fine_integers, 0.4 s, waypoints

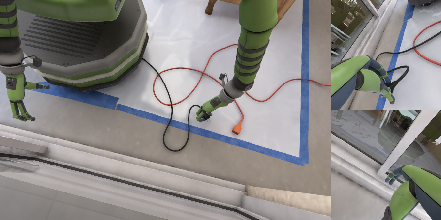R 440 10 214, 0 0 -100, 100 0 0, 118, tips 15 -28 141, 23 110 144, 6 110 144. L 277 701 70, 12 11 -99, -64 77 1, 29, tips 16 -22 147, 23 -65 145, 6 -66 144. Camera 592 535 882, -34 -4 -94, -23 97 4
44001,964,21385,22213,22210,-48,11810,1507,-2774,14082,2316,11016,14384,617,11043,14375,27730,70122,6984,-10138,28081,996,2883,1570,-2161,14732,2318,-6534,14457,599,-6553,14437

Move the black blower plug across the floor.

43993,978,21390,22214,22213,-22,11810,1507,-2774,14083,2316,11015,14384,617,11042,14376,28295,60034,7739,-14982,25940,1232,1439,1665,-3339,14749,2175,-5309,14055,573,-5840,14125
